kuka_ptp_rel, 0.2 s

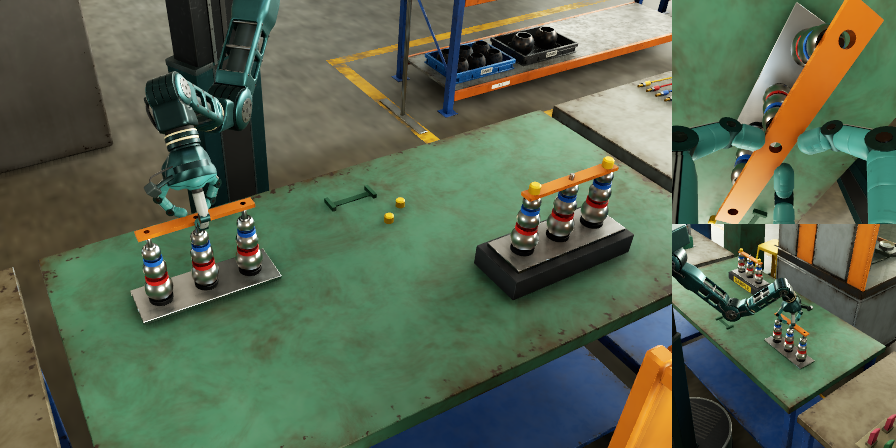R joints 70 42 88 26 -99 147, 299 -482 993, -2 -1 -100, -90 44 1, 31, tips 0 -27 137, 19 11 135, -19 11 135. Torso joints 677. Base. Camera 1148 -1167 1806, -47 63 -62, 80 60 0

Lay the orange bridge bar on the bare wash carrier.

PTP_REL {A1 -0.35, A2 0.32, A3 -0.65, A4 -0.80, A5 -0.44, A6 -0.02}
GRIP(16.8)
